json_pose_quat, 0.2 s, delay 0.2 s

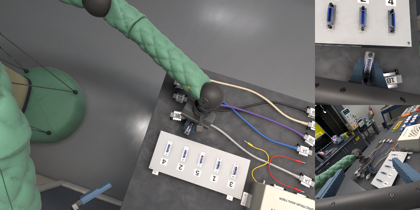R 762 -352 1181, 73 64 -25, 57 -77 -29, 110. L 943 -88 855, -15 -44 -88, -94 33 0, 18. Camera 834 -214 1818, -3 20 -98, 99 17 1
{"right": {"position": [0.762, -0.352, 1.181], "rotation": [0.301, -0.774, -0.161, -0.533], "gripper": 0.110}, "left": {"position": [0.943, -0.088, 0.855], "rotation": [0.196, 0.562, -0.791, 0.139], "gripper": 0.018}}

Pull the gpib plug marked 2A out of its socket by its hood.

{"right": {"position": [0.762, -0.352, 1.182], "rotation": [0.301, -0.773, -0.162, -0.534]}, "left": {"position": [0.943, -0.087, 0.841], "rotation": [0.195, 0.557, -0.796, 0.138], "gripper": 0.000}}
